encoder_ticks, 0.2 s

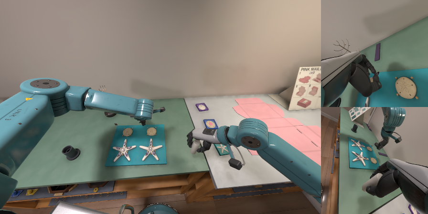R joints 42 45 -47 126 61 -68 4, 394 -96 119, -4 9 -100, 50 86 5, 21, tips 16 27 124, 22 63 126, 4 62 125. L joints 92 32 -107 107 49 -95 128, 504 189 91, 0 0 -100, -68 -73 0, 2, tips 18 -34 106, 18 -57 108, 6 -43 68. Torso joints 292. Base. Head 10 44. Camera 154 14 571, 71 13 -70, 18 -98 0
2531,2555,1509,3487,2741,1273,2089,21,16,27,124,22,63,126,4,62,125,3095,2408,832,3267,2605,965,3508,2,18,-34,106,18,-57,108,6,-43,68,292,0,0,2048,2163,2549

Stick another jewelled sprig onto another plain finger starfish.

2518,2598,1529,3488,2778,1292,2058,6,16,35,123,21,57,124,5,61,124,3097,2444,789,3387,2523,1021,3445,0,18,-36,105,18,-55,106,6,-44,69,293,0,0,2048,2163,2549
